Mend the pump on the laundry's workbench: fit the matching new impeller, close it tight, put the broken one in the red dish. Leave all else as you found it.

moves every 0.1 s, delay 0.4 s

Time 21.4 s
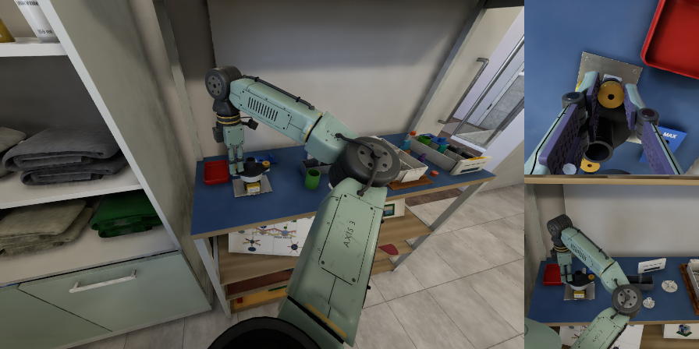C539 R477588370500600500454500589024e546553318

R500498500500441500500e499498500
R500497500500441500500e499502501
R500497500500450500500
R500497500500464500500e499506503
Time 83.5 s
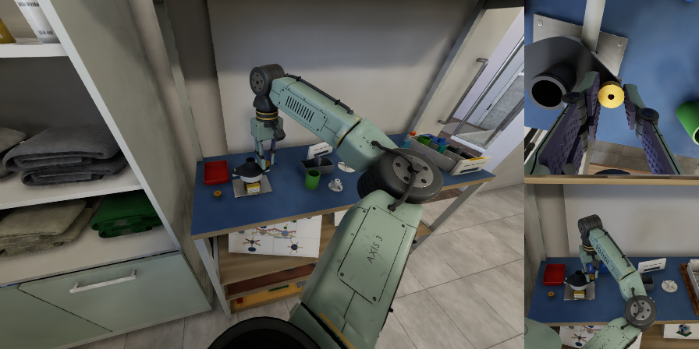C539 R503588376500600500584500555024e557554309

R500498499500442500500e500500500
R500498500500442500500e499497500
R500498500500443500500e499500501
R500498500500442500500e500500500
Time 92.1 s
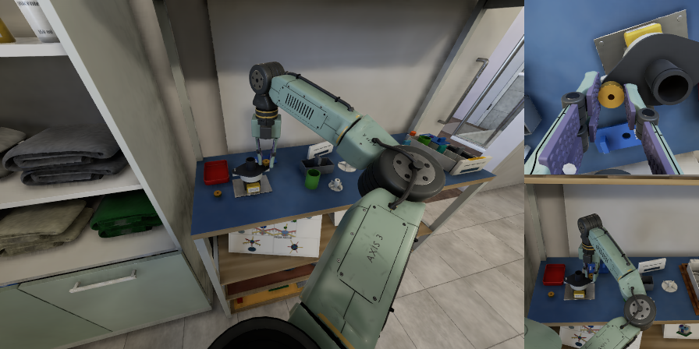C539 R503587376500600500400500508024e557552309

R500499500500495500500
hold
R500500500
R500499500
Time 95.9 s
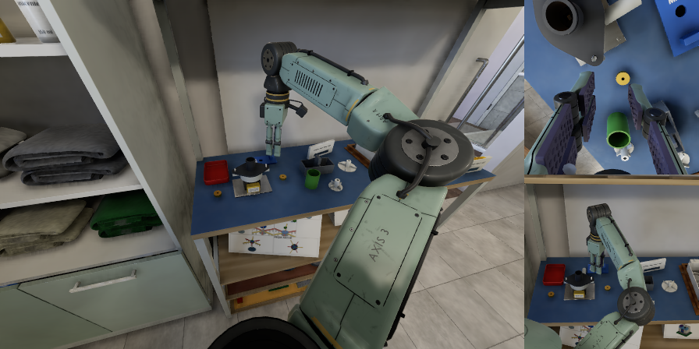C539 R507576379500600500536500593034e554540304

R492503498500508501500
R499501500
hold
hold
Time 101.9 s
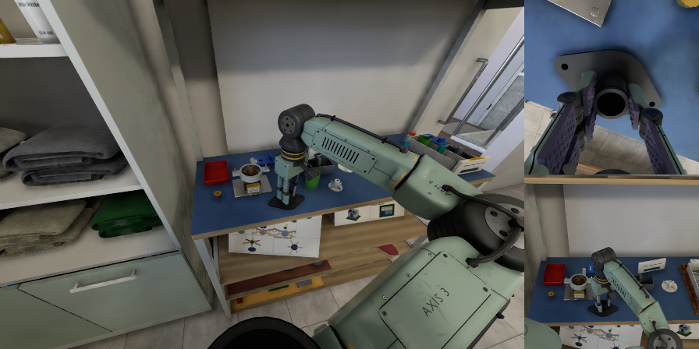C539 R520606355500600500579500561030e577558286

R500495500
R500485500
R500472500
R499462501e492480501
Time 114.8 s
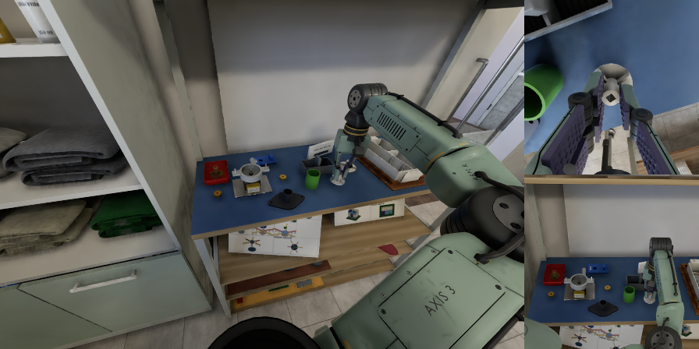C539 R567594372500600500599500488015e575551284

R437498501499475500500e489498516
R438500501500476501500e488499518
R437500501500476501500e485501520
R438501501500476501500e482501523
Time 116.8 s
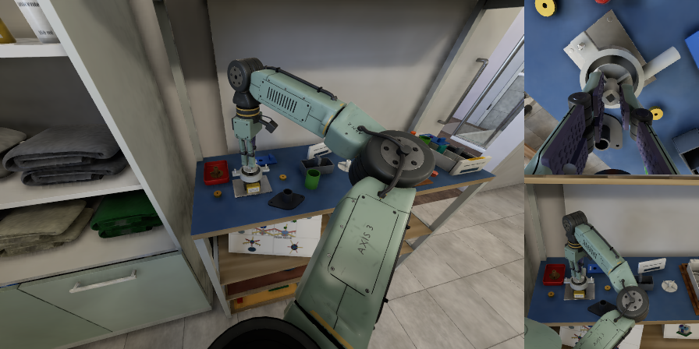C539 R490584373500600500541500591015e551547311

R500505500
R500506500
R500508500
R500509500
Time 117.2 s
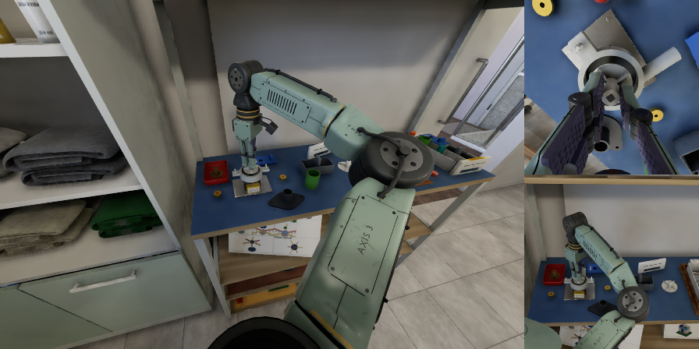C539 R490586374500600500541500591015e551547311

R500510500
R500511500
R500512500
R500512500
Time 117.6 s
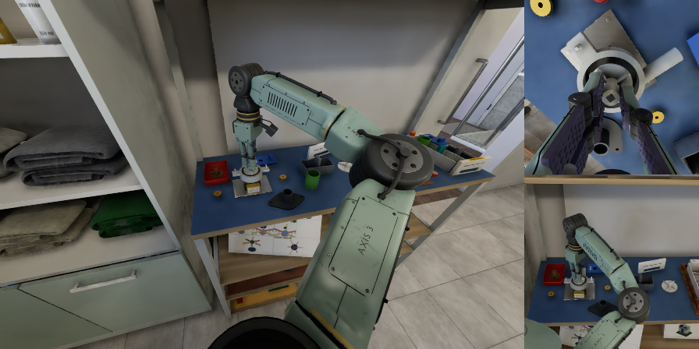C539 R490587374500600500541500591015e552548312

R500513500
R500513500
R500513500
R500513500
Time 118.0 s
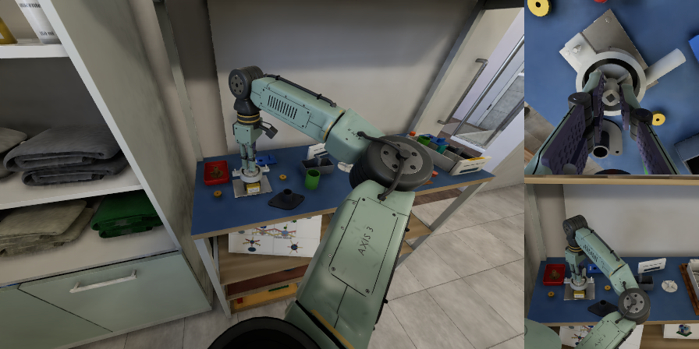C539 R490589374500600500541500591015e552549312

R500513500
Re502501499
hold
hold
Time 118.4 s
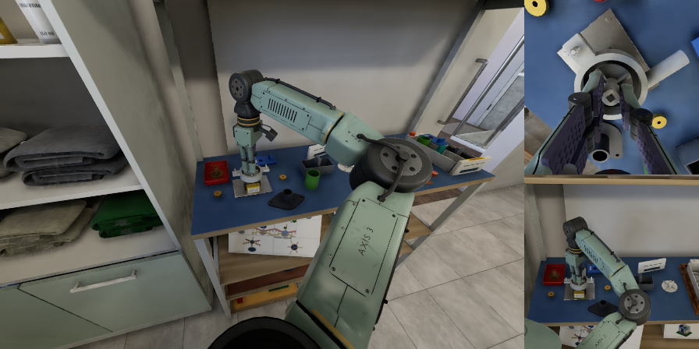C539 R490590374500600501541500591015e553550312

hold
R500508500
R500503500
R500502500
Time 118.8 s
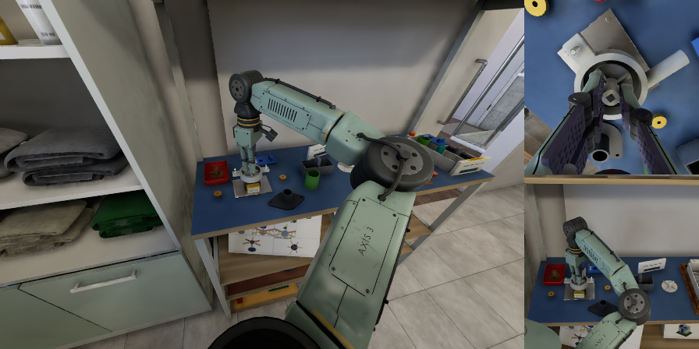C538 R490590374500600501541500591015e553550312

hold
hold
R500502500500499500510
hold
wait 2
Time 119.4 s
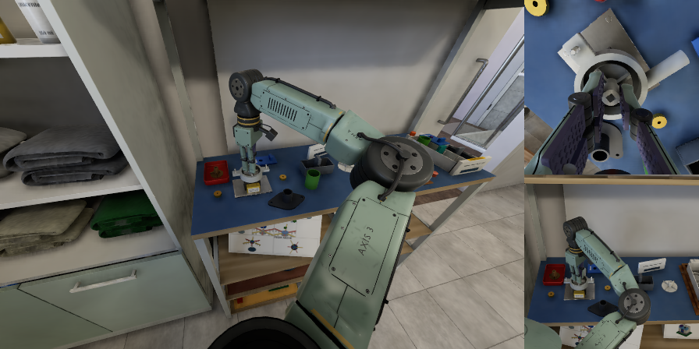C539 R490590374500600500541500591015e553550312

R500494500
R500485500500501500500
R508482495500504500500
R521486487500509500500
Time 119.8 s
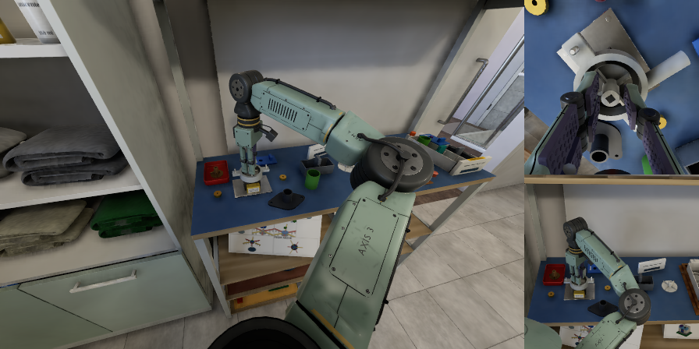C539 R490591374500600500540500592025e553550312

R535492479500515500500e526492471
R546497473500519500500e533493461
R550503469499521500520e536499456
R548512471499520500500e533504457
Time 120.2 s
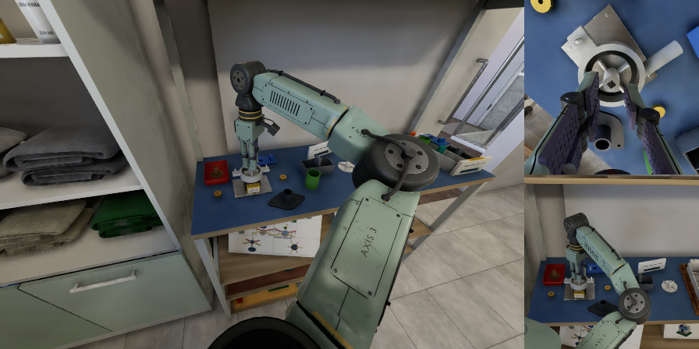C539 R491586373500600500542500591025e553548310

R537519478499517500500
R521522487499513500500
R507518495499507499500
R502509499500503499500
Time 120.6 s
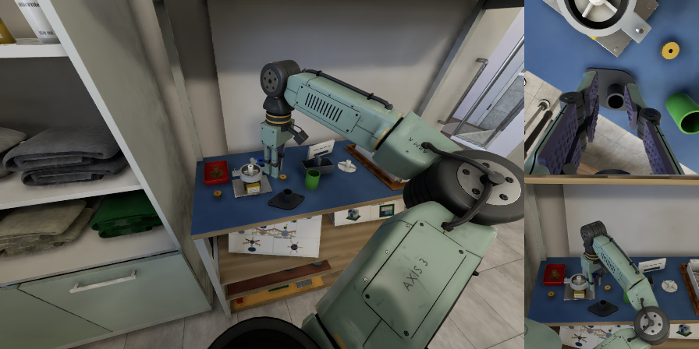C539 R512585360500600501568500574029e566546295

R500502500500501500500
hold
hold
R500508501
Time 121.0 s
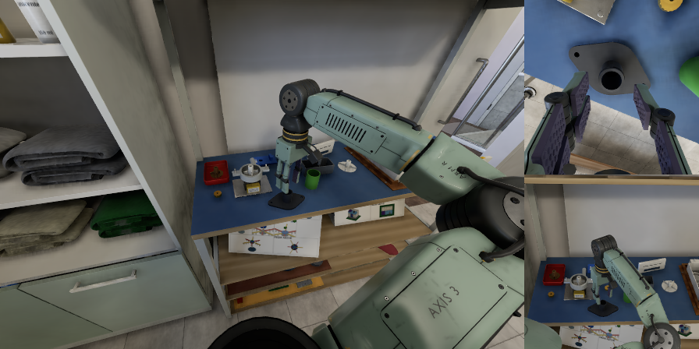C539 R520592355500600500578500562045e574549284

R500517500
R500523500e503508500
R500523500e503507500
R499520500
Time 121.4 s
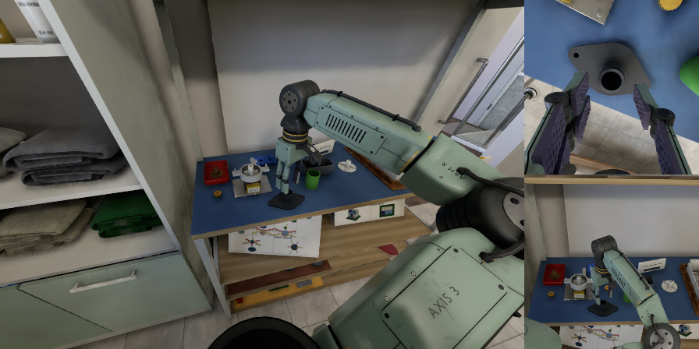C539 R520593355500600500579500561045e574549284

R500514500
R500508500
hold
hold
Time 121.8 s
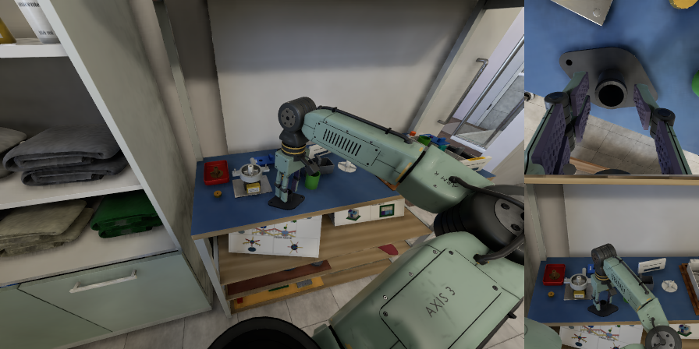C539 R520603355500600500579500561045e575553285

R500500500500500500476
hold
hold
hold
hold
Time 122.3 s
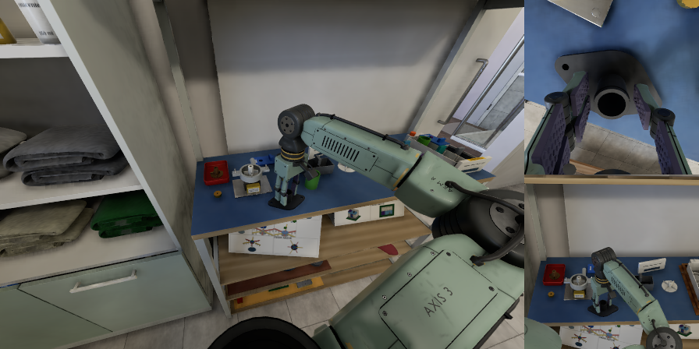C539 R520606355500600500579500561045e576555285

hold
hold
hold
hold
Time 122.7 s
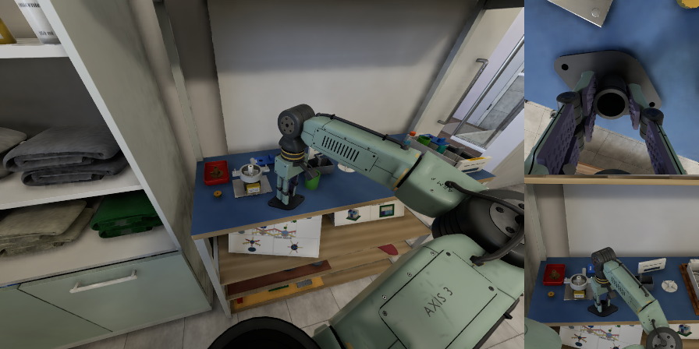C539 R520606355500600500579500561030e576555285

hold
R500489500
R500476500
R500462500e493481499
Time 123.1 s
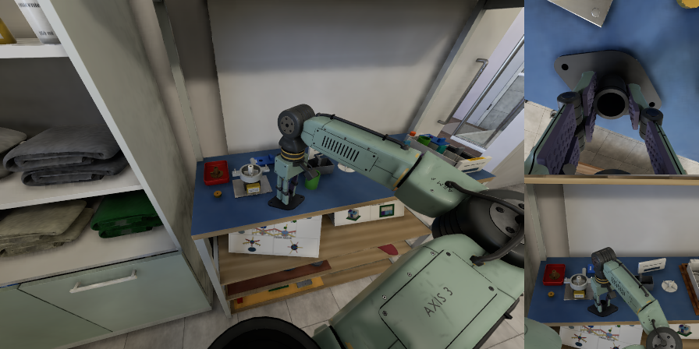C539 R520606355500600500579500561029e576555285

R498451502e489475501
R487450508e482475511
R475455515e474476521
R462471523e468481531
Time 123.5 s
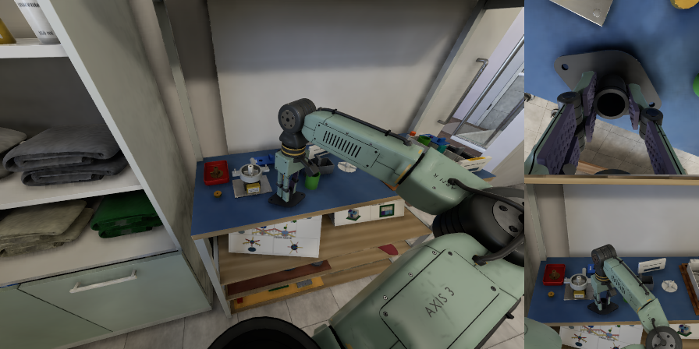C539 R520601355500600500579500561029e576553285

R454488528e465489537
R451500529e465495537
R455506527e467500533
R469512519e478504523
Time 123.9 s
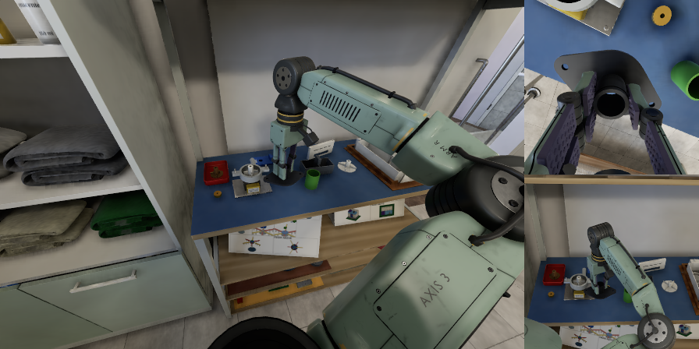C539 R514579359500600500579500561029e568542290

R482515511e490506513
R493510505
hold
hold
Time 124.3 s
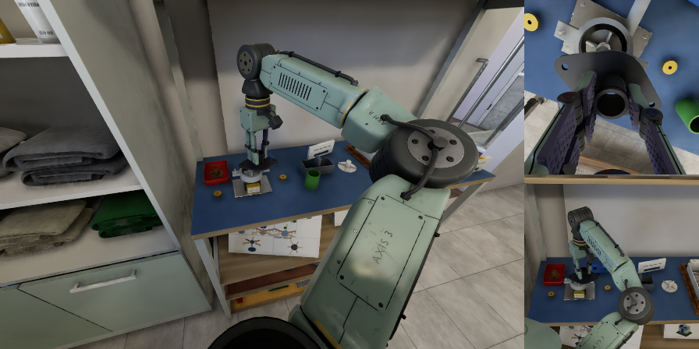C539 R497577369500600499579500561029e552539305

hold
R500502500
R500504500500499500500
R501505500
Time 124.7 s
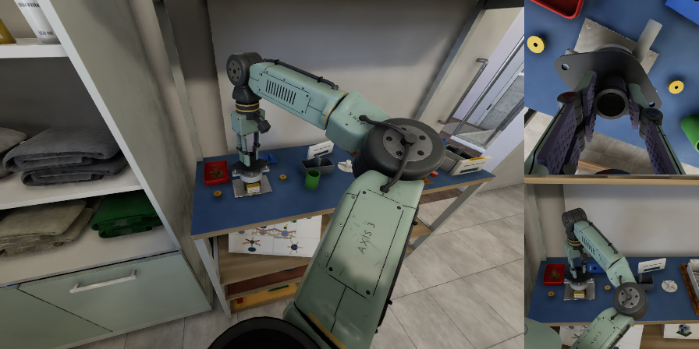C539 R490581373500600500579500561029e550541309

R501505500
R500505500
R500505500
R500505500
